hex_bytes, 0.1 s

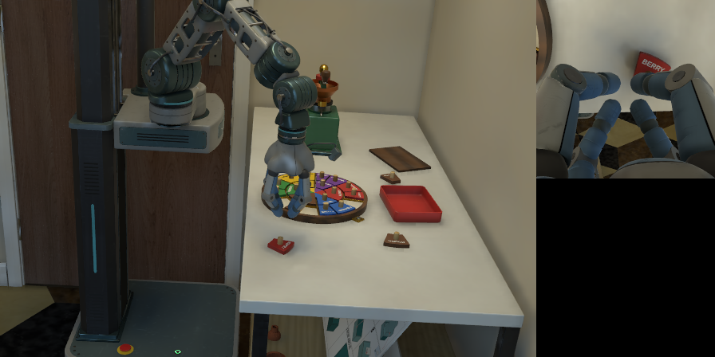R 81 698 1447, 0 100 0, -74 0 -68, 22, tips 0 -21 158, 20 0 157, 0 21 157, -21 0 157. Base. Camera 783, 2 40 92, 100 -6 0

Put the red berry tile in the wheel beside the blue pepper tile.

8358408758077F8840DCB800800800800800800800800800800800800800800800
